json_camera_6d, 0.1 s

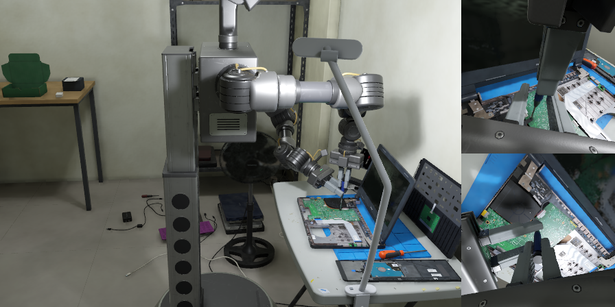R 412 111 1609, -5 95 29, 84 20 -50, 11. L 410 139 1624, 73 56 -40, -62 28 -74, 27. Base. Camera 803, 1 -93 -36
{"right": {"position": [0.412, 0.111, 1.609], "rotation": [0.539, -0.225, 0.812, 0.841, 0.196, -0.504], "gripper": 0.011}, "left": {"position": [0.410, 0.139, 1.624], "rotation": [0.301, -0.780, -0.549, -0.618, 0.279, -0.735], "gripper": 0.027}, "base": [0.000, 0.000, 0.000]}

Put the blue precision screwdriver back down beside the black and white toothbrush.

{"right": {"position": [0.412, 0.116, 1.610], "rotation": [0.542, -0.222, 0.810, 0.839, 0.197, -0.508], "gripper": 0.000}, "left": {"position": [0.414, 0.142, 1.624], "rotation": [0.303, -0.779, -0.549, -0.618, 0.278, -0.736], "gripper": 0.027}, "base": [0.000, 0.000, 0.000]}
